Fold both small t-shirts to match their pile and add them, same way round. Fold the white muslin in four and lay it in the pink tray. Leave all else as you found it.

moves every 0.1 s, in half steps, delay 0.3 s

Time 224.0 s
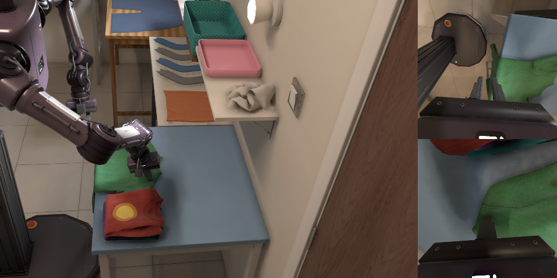C539 R471799550522596517404524489000e444694474 L406781592513595470598492517015e373677673

L576498494514500500500
L573500497514500500500
L567504498514500502496
L566512502514500504500
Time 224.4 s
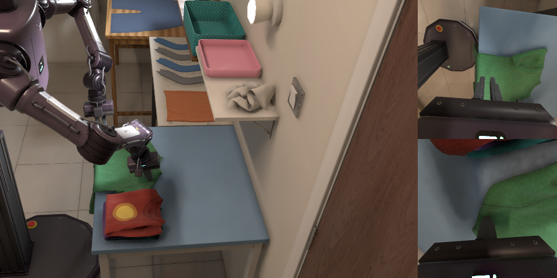C539 R471799550522596517404524489000e444694474 L424781591513597480598490516011e389682667

L568522503514500504495
L566530504514500504500
L560536505514500504500
L548542506512500504500
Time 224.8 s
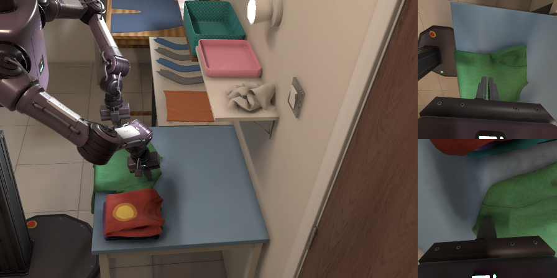C539 R471799550522596517404524489000e444694474 L439783591511599490598491515000e402685658

L533546507510500504500e535514457
L521542507508500503500
L511534506504500503500
L502524502
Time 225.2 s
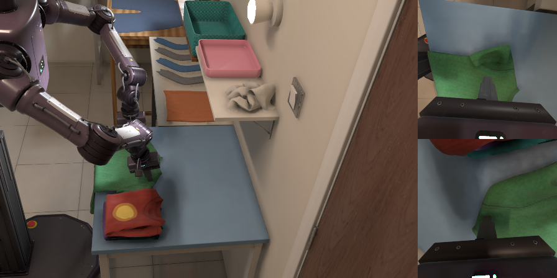C539 R471799550522596517404524489000e444694474 L451792592507600499599494515000e412689648

hold
hold
hold
hold
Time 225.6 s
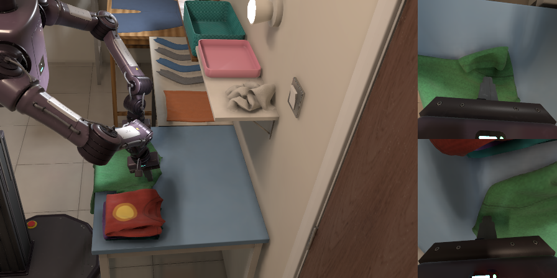C539 R471799550522596517404524489000e444694474 L454798593505600501599495514000e413691645

hold
hold
L497498508
L495498517
L491500529500500502500
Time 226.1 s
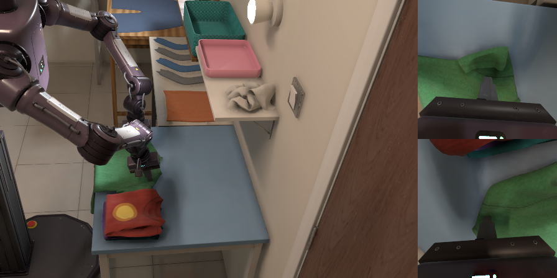C539 R471799550522596517404524489000e444694474 L454798593505600501599495514000e413691645

L488500537
L484498540500500502500
L482498540
L482498540
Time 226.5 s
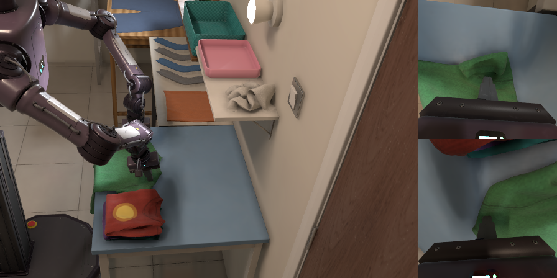C539 R471799550522596517404524489000e444694474 L453798598504600501599496514000e410690649

L480498539
L480496539
L480496539
L479498543
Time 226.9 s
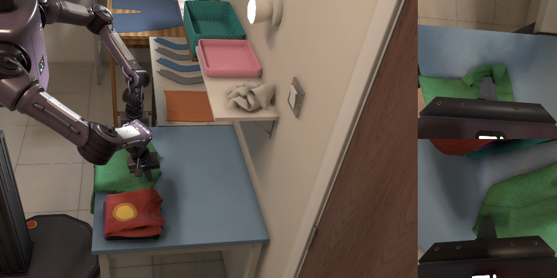C539 R471799550522596517404524489000e444694474 L449798607504600501599496514000e405688655

L476500547
L480498539
L488496526
L499482508499500496500e492484511
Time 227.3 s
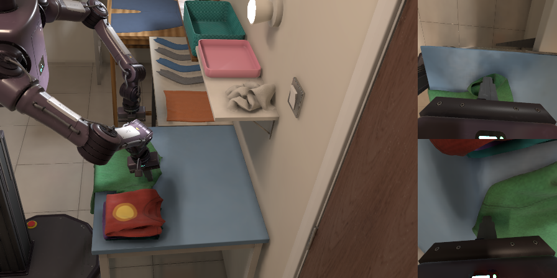C539 R471799550522596517404524489000e444694474 L444798617504600501599496515000e398685661

L509466493495500493500
L517456484495500491500
L517456480495500491500
L518472477495500493500
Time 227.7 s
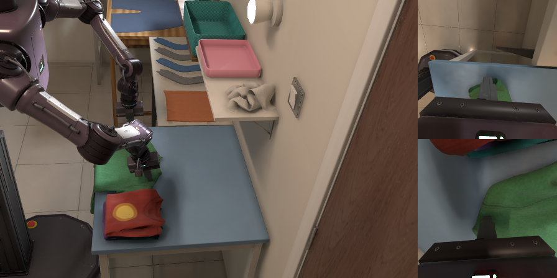C539 R471799550522596517404524489000e444694474 L443795621506600500599494514000e395681664

L520490475497500493500
L521498471497500493500
L519500471497498493500
L519500469497498493500
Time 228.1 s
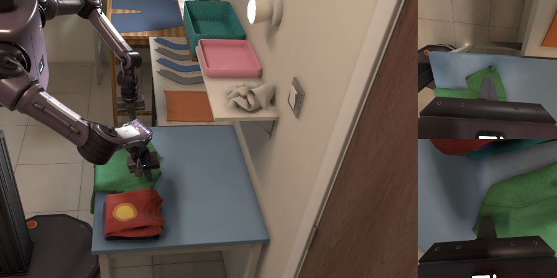C539 R471799550522596517404524489000e444694474 L447788617512599496598489515000e394680665

L521500467497500493500
L524500465499500494500
L522500461499500494500
L523502457497500493500
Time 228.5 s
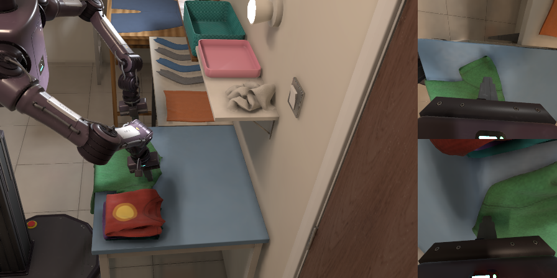C539 R471799550522596517404524489000e444694474 L452788611516598494598485516000e397682663

L525504455497498493500e525510480
L525506455497498493500e528512474
L523506455497500493500e526514474
L518504462499500494500
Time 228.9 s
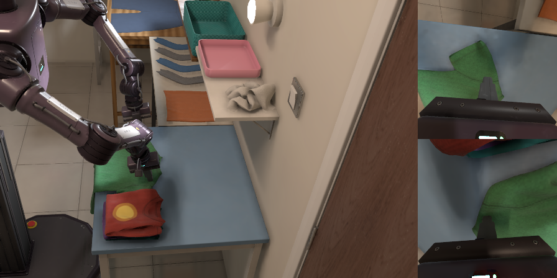C539 R471799550522596517404524489000e444694474 L457789602521597492597481516000e402685659

L513502472499500496500
L506502485
hold
hold
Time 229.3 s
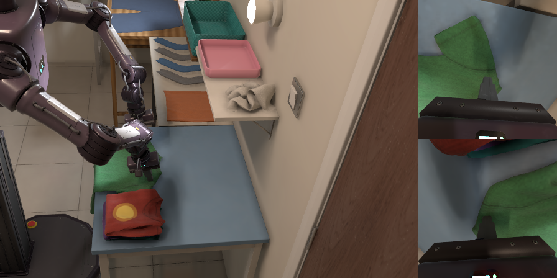C539 R471799550522596517404524489000e444694474 L462790594525596491596477517000e406687654

hold
L500502500
L502508498
L503514496
L503518496
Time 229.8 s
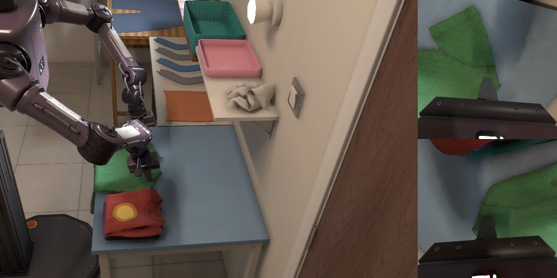C539 R471799550522596517404524489000e444694474 L463791592526596490596476517000e407688654

L503520496
L503520494
L503520496
L503518496
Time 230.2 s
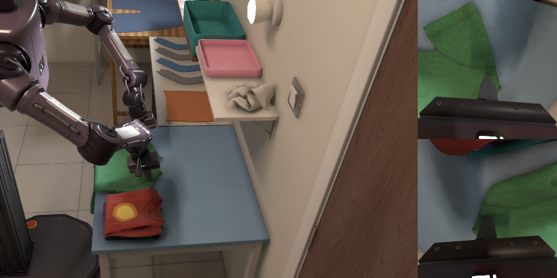C539 R471799550522596517404524489000e444694474 L464794592526596490596476517000e407690652

L503514496
L503510496
L500506498
hold
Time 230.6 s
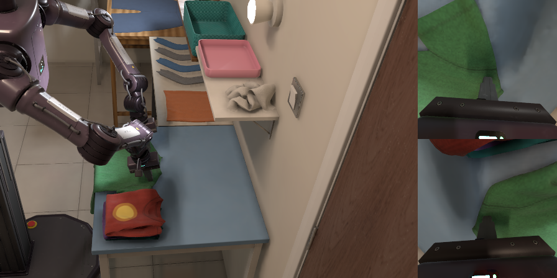C539 R471799550522596517404524489000e444694474 L465799591526596490596476517000e408692650

hold
R498504498 L498502500
R504504499 L506502501
R514504500 L514502502
R526504500 L526502504500500498500
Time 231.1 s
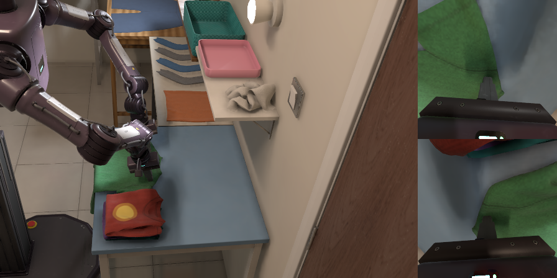C539 R471799550522596517404524489000e444694474 L465799591526596490596476517000e408692650

R534504501 L534502505
R538504504500502498500 L540502506
R540504504e506496523 L540502506
R540504504e508494528 L540502506500500498500
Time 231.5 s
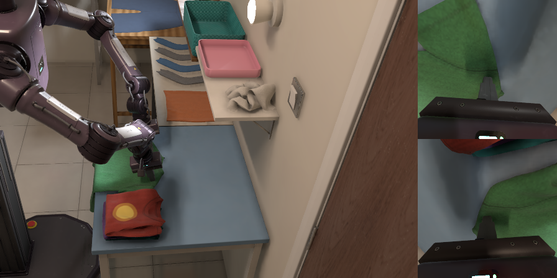C539 R475799550522596517404524489000e444693476 L469799592526596490595476517000e410692648

R540504502 L541502507
R538504502500500498500 L541502507
R538504502 L540502506
R540504504 L538502506500500498500
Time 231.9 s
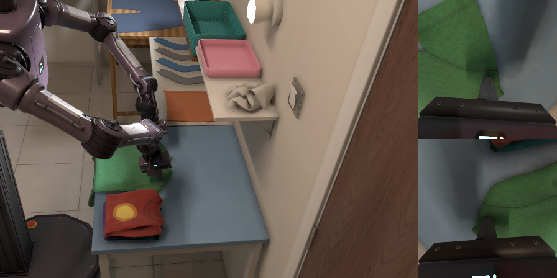C539 R484799552523596517404525489000e446692481 L478799593527596490595475517000e414693644

R540504504 L540502506
R538504504500500498500 L540502506
R538504504 L540502506502498498500e521496467
R538504504 L540502506
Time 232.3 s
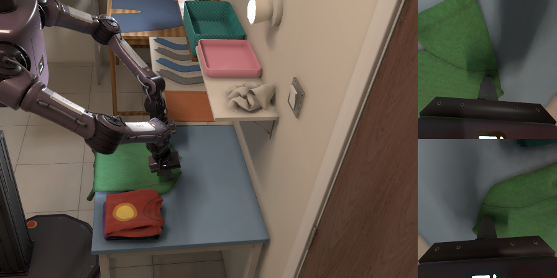C539 R493799553524596517404526489000e446692486 L487799594527596490595475517000e417693639

R536504502500500498500 L538502506500500498500
R528504500 L528502504
R518504501 L518502503500500498500
R508504499 L510502504
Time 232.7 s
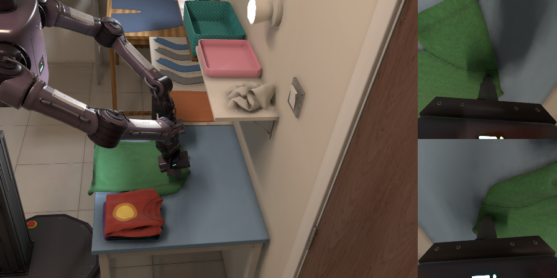C539 R502799554524595517404526489000e446692492 L495799595528596491595474518000e421692633

hold
hold
hold
R500504498
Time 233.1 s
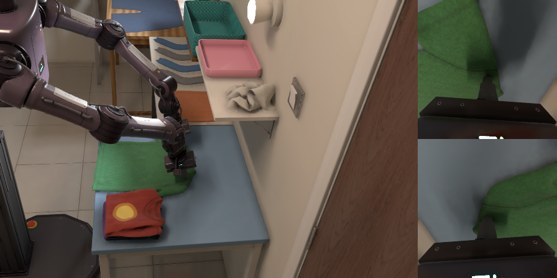C539 R505799555525595518404527489000e446692495 L499799596529595491595473518000e422692631

R504504499 L502502502500498500500
R506504501498498500500 L504504503
R508504503498496500500 L503504505500496500500
R508504503 L503502505
R508504501500498498500 L505502505498496500500
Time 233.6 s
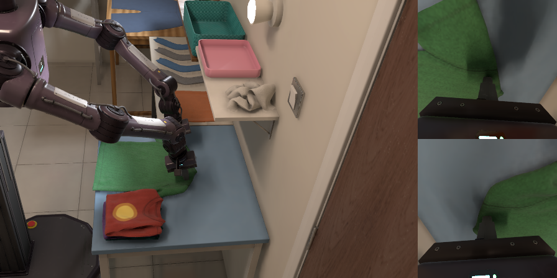C539 R506799555525595517404527489000e446692497 L500799596529595491594473518000e422692630

R508504501500496498500 L505504505
R508504501498496500500 L503504505500496500500
R506504503 L503502505
R504504501500498500500
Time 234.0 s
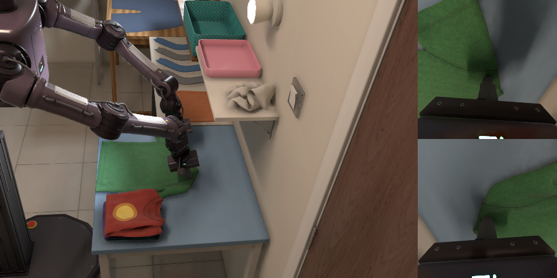C539 R509799556525595518405528486000e446692500 L501799597529595491594473521000e423693629

hold
R496504497
hold
hold
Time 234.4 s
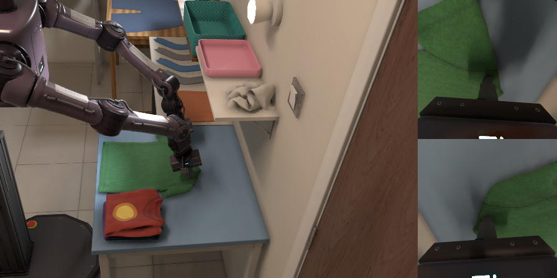C539 R511799557525595517405528484000e445693503 L502799598529595491594473522000e423693629

R495496493498494500510 L493492495502502502510
R494486489494488497509 L487480490504508503509
R492472485492482497500 L480466483506512503500
R491460480490478496512 L471456477508516503511
R489464478489474494500 L464462472508520503500
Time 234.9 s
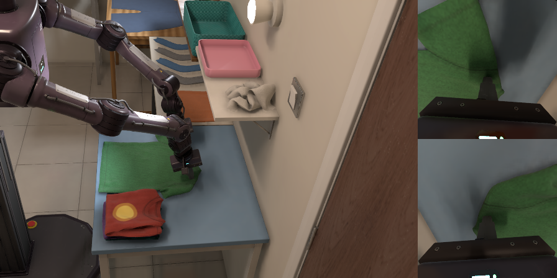C539 R511798556525595517406528480000e446692501 L501798597528596492595474519000e423692630

R489476480490472496509 L462474470508522503506
R491484480490472496500 L462484470507524505500
R493486481490470496504e509478493 L463486468507526505506
R491490480492470499500 L459488465507528505500
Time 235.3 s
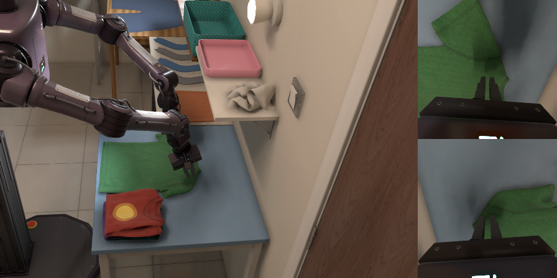C539 R509792552525596514413529460015e449686493 L494790591525597493597476504011e423687634

R491488480492472499503 L457488465507526505503e509486491
R489490480492472499500 L455490463506526503500e512488488
R489490480492470499504 L453492462506526503500
R489492482490470498500 L455492463507526505500
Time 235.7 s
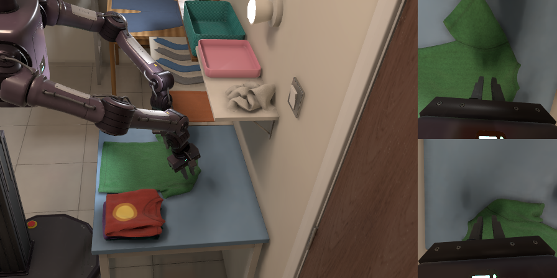C539 R508789548524596513425527440022e451681490 L486788584520598494596479483020e424685634

R491492482490472498503 L456492461507528505505
R491494482492472499500 L454496460507528505500
R491494482492472497504 L453496462507526505500
R488496486492470497500 L456496461505526505500
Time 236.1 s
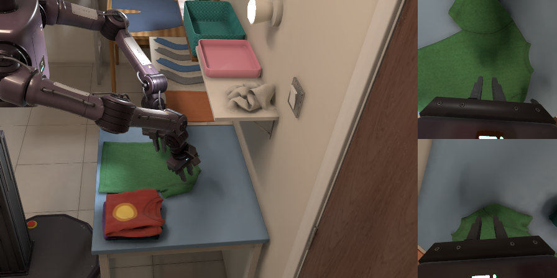C539 R506788544522597512440523423029e452677487 L476786575516599495591484463025e426683632

R488498488492470499500 L456498461505526505503
R489498490492472499500 L455498463506526503500
R489498490492472499500 L455498463506528503500
R487498490492470499500e500502498 L458500461503528505500
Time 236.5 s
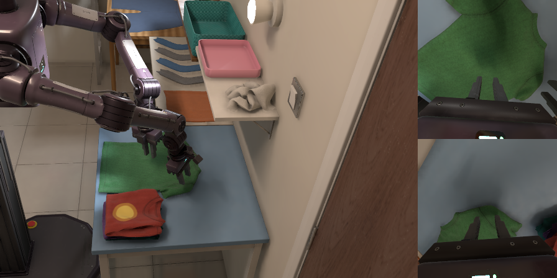C539 R504787541521597511460519410033e453674485 L467786567511599497583489445028e428683628

R487500490494470499500 L458502459503528505500
R487502490494472499500 L458504461503528505500
R491502493492472499500e499502504 L458504459501530504500e510498465
R489504494492470499500e498512502 L456506459501530504500
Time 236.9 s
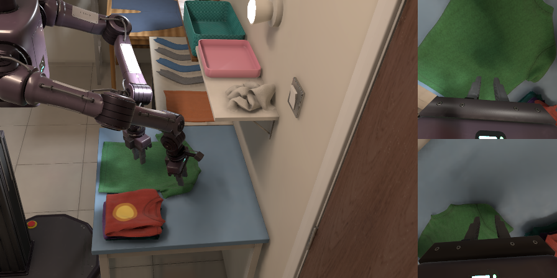C539 R502788539520598510481514403033e453673484 L458786558508600499569493428028e430683622

R487506494494470499500 L458506459504528503500
R489504492494470499500e498506500 L458508459504528503500
R489506492494470499500e498510500 L458508459503528505500
R489508494494472499500e498508502 L458510459501528504500
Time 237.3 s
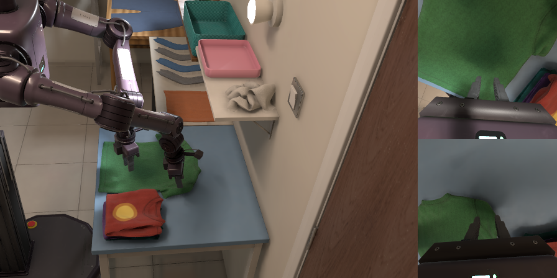C539 R500789537518598509504509400033e453673483 L449787549505600499551497414028e432684614

R489508494494472499500 L458512459501528504500
R488508496494472499500e499506506 L458512459503528505500
R488508496494472499500e498514502 L460510459504528503500
R491508494494478499500 L469508469502522502500
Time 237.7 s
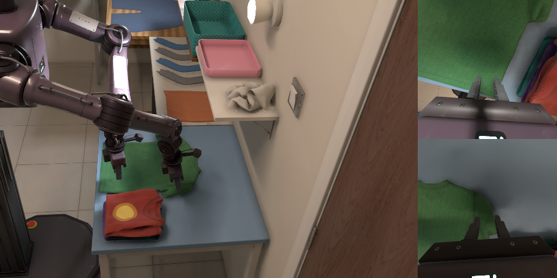C539 R498791535517598509526504403033e453674482 L440790540502600500532500405028e432685604

R494506497496486497500 L477506478500514502500
R495502503498492498500 L487504490
L494500499500502500500
R498498502
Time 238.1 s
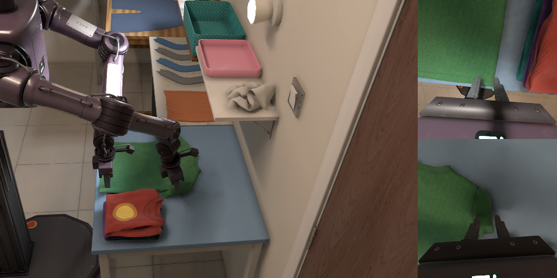C539 R497793534516598508542500409033e452675482 L433792532500600502515502401028e431687596

hold
hold
hold
R498496502
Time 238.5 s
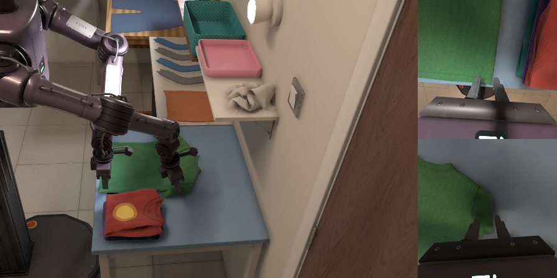C539 R496793535517598508543500410033e452675482 L433792532500600502514502401028e431687595

L497500504
hold
hold
hold
R496502501 L498502500
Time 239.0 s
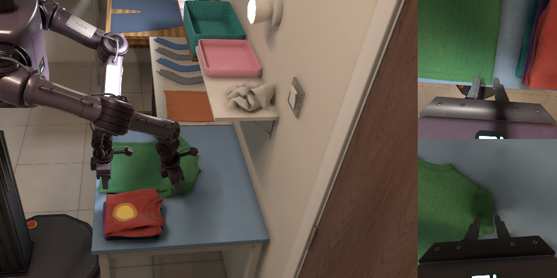C539 R496792535517598508543500410033e452675482 L433792532500600502515502401028e431687595

R496506501 L498506500
R498510502 L498512502
R498512500 L500516502502500500500
R498514500502500500500 L500516502
R498516502 L498516502
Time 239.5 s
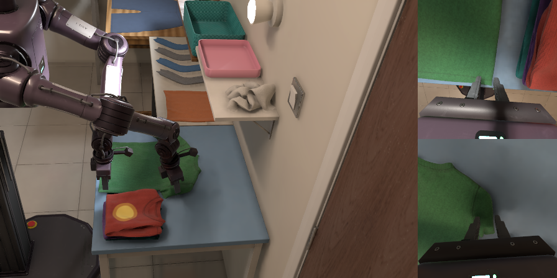C539 R496794535517598508543500410033e452676483 L433794532500600502515502401028e431688595

R498516502 L496518499
R498514502 L498516500
R498510502e493522503 L498512502
R496506501502500500500e494522499 L498510502502500500500
